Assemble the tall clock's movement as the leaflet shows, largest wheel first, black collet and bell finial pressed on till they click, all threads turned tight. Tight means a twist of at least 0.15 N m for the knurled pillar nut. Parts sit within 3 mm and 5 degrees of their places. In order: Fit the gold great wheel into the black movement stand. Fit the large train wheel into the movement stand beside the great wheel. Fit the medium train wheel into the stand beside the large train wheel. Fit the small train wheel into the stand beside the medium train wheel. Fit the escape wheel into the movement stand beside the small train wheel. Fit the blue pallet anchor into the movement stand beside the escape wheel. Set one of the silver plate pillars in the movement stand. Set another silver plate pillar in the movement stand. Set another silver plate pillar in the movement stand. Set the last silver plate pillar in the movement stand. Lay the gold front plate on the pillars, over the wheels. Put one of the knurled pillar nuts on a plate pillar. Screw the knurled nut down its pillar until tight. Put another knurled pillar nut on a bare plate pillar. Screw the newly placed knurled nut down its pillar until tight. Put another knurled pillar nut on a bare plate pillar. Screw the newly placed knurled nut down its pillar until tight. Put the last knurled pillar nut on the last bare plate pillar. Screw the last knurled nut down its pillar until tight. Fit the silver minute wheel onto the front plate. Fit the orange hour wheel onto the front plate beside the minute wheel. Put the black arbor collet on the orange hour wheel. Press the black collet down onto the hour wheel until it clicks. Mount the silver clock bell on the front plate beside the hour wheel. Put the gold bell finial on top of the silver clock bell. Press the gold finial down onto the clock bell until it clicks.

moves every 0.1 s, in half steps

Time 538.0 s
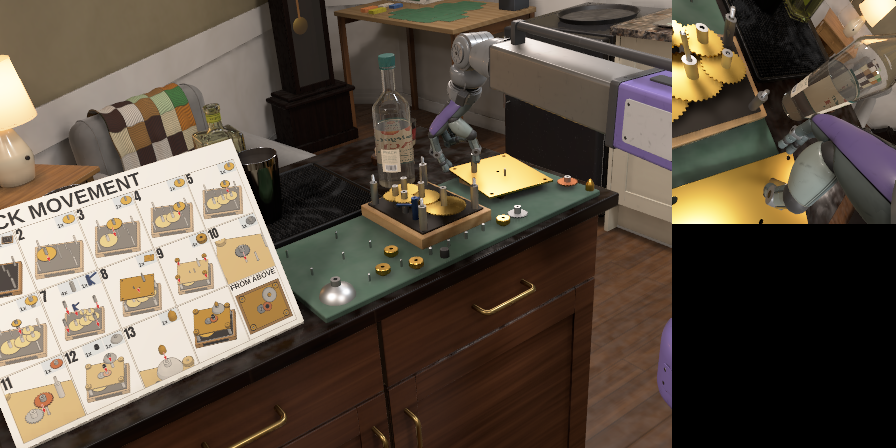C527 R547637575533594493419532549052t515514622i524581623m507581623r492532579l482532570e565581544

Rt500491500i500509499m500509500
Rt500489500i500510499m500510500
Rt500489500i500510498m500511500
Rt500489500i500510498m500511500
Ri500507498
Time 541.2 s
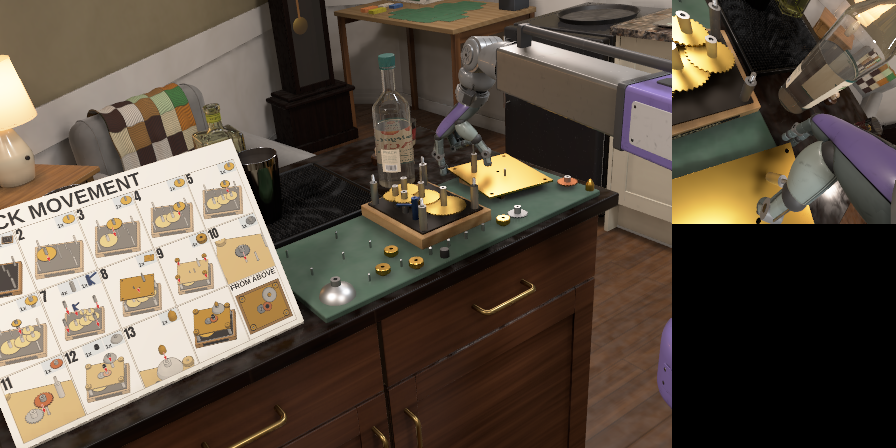C527 R550641578528595485419531549084t515498623i524597621m506598623r492532578l482532570e570584551

Rt500499499i500501500m500501500r500500501l500501501
Rm500501500r500500501
hold
hold
Rt500502500i500498500m500499500l501500500
Rt500506500i500495501m500495500
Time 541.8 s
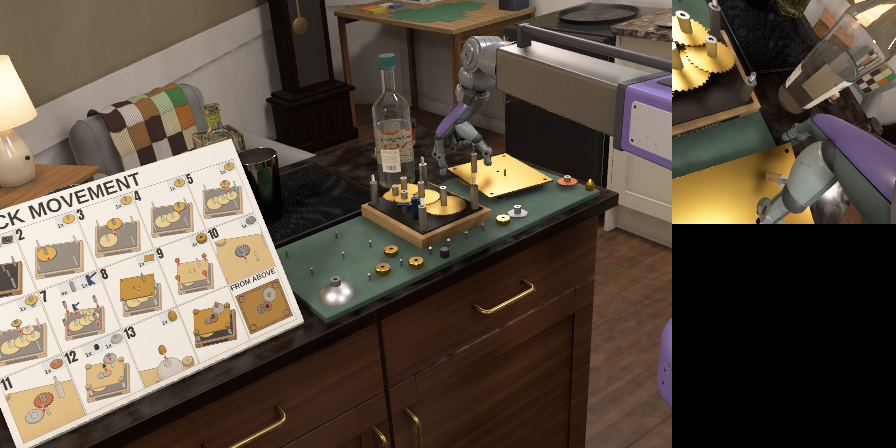C527 R550641578528595485419531549083t515499622i524596621m506597623r492531579l482533571e570584551

Rt500509500i500492502m500492500
Rt500510500i500492502m500490500
Rt500510500i500491501m500494500
Ri500495500m500502500
R503496496t500497501i500501500m500499500r500500499
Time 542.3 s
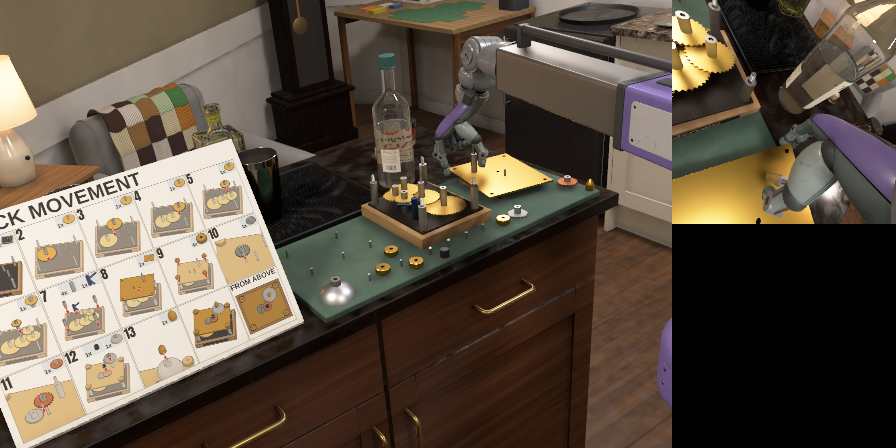C527 R550641578528595485419531549064t515511622i524587623m506593623r492531579l482533570e570584551

Rt500500501i499499500m500494499r500499497l501499498
Rt501505500i499496501m500491500r500499496l501499496
Rt501509500m500493500r500499496l502499496
Rt500510499i500493501m500491500r500499496l502499496
Rt500507499m500490499r500499496l501499496
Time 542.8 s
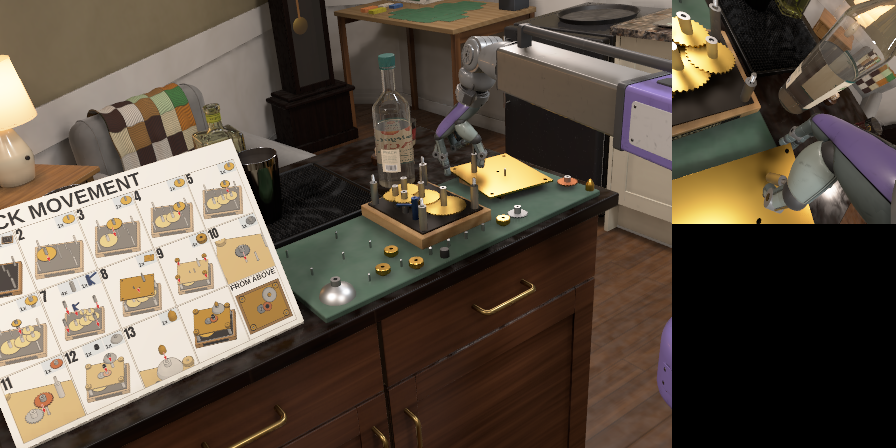C527 R550641578528595486419531549060t515514622i524585623m505591623r492530574l483531565e570584551

Rr500499496l501499496
Rr500499496l501499496
Rm501490499r500499496l501500497
Rr500499496l500500498
Rt500514499i498491500m501486499r500500496l500501499
Rt501526494i498485499m501480497l500501499
Rt501528494i498483499m501478497r500500497l500501499
Rr500500497
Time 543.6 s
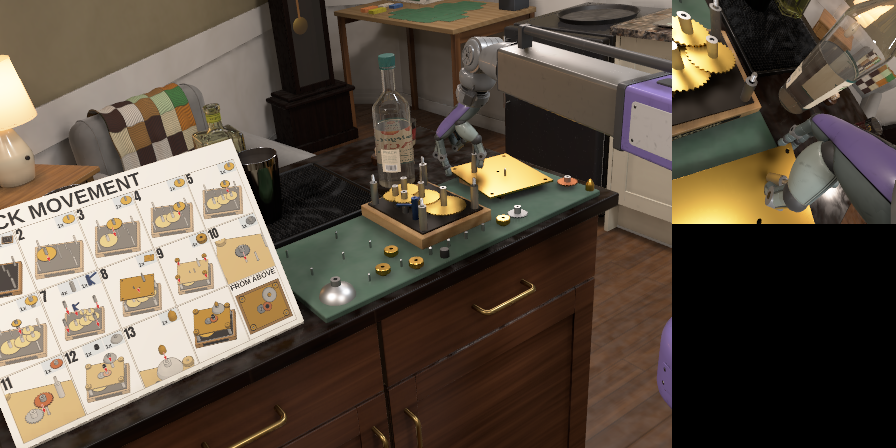C527 R550641578527595486419531550055t515516622i526582623m505590623r492529566l483531558e570585551

Rm501478496r500500497l500500499
Rr500500497
Ri496485499
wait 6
R502494500498500498500
R502492500
R502488498498500498500
R502486498
